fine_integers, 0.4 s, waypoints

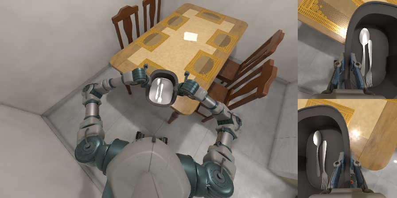R 514 -101 962, 47 14 -87, 2 -99 -15, 14. L 513 103 962, 40 -14 -91, -1 -99 15, 14. Base. Camera 102 15 1577, 43 9 -90, 21 -98 0
51361,-10074,96227,-29012,286,-7298,1388,51276,10314,96186,29267,297,6093,1367,0,0,0

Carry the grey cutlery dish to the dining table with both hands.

51331,-9969,96274,-29145,347,-7327,0,51254,10143,96280,29380,356,6160,0,8410,9228,-1097
